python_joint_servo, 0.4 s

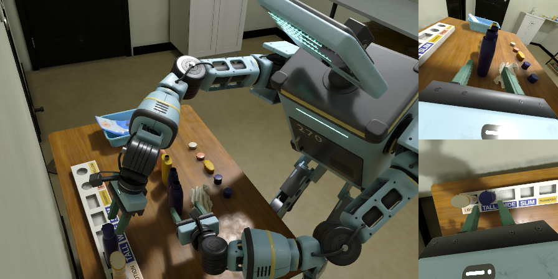R joints 133 18 -113 58 92 -66 51, 735 -191 858, 35 -9 -93, -17 -98 3, 41. L joints 85 -3 -57 49 117 -68 92, 524 -165 774, -33 -91 -24, -94 34 0, 64. Torso joints 322. Base. Camera 989 350 1598, -56 -54 -62, -73 68 7
right.servo_j([2.324, 0.310, -1.976, 1.008, 1.599, -1.156, 0.892])
right.gripper.move(0.041)
left.servo_j([1.487, -0.044, -0.997, 0.854, 2.043, -1.189, 1.608])
left.gripper.move(0.064)
torso.move(0.322)
base.move(0.000, 0.000, 0.000)

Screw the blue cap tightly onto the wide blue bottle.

right.servo_j([2.472, 0.500, -2.007, 1.509, 1.609, -1.233, 0.592])
right.gripper.move(0.054)
left.servo_j([1.486, -0.045, -0.997, 0.852, 2.043, -1.189, 1.607])
